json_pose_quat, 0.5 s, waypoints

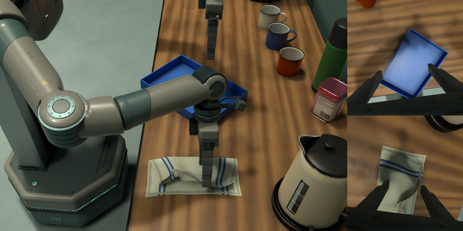R 666 -489 830, 3 -30 -95, 9 -95 30, 88. L 666 -113 995, 0 0 -100, 0 -100 0, 128. Camera 633 -1077 1624, -6 71 -70, 100 8 0
{"right": {"position": [0.666, -0.489, 0.830], "rotation": [0.150, 0.988, 0.045, 0.007], "gripper": 0.088}, "left": {"position": [0.666, -0.113, 0.995], "rotation": [0.001, -1.000, -0.001, 0.001], "gripper": 0.128}}

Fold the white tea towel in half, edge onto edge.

{"right": {"position": [0.667, -0.512, 0.821], "rotation": [0.062, 0.997, 0.046, 0.002], "gripper": 0.108}, "left": {"rotation": [0.000, -1.000, -0.001, 0.001]}}
